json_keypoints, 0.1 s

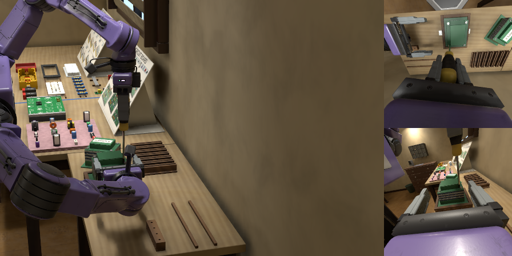R 379 -99 923, 2 100 0, 100 -2 0, 94. L 418 -26 1035, 0 0 -100, 25 97 0, 31. Base. Camera 120 -1618 1591, 28 90 -35, 96 -29 2
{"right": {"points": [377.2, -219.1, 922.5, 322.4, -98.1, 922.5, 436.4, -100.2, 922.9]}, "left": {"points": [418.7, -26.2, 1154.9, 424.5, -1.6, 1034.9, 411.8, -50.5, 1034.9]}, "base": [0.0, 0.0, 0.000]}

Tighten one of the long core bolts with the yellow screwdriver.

{"right": {"points": [377.4, -219.0, 922.4, 322.6, -98.0, 922.5, 436.6, -100.0, 922.9]}, "left": {"points": [416.6, -24.6, 1154.7, 423.5, -17.7, 1034.6, 409.4, -31.9, 1034.7]}}
